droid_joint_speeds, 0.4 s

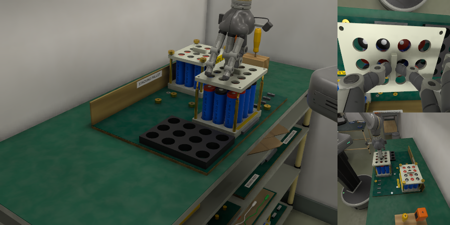R joints -36 26 -31 119 13 49 -141, 505 92 203, -3 7 -100, -43 90 8, 4, tips 0 -15 175, 30 104 173, 0 12 178, -30 100 175. Torso joints 838. Base. Camera -393 843 623, 77 -45 -45, -50 -87 2

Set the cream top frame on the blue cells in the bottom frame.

[0.06, 0.05, 0.05, 0.00, 0.08, -0.04, -0.05, 1.00, 0.000, 0.000, 0.000, 0.000, 0.000, 0.000, 0.000, 0.000, 0.000, 0.000, 0.000, 0.000, 0.000, 0.000, 0.000, 0.000]
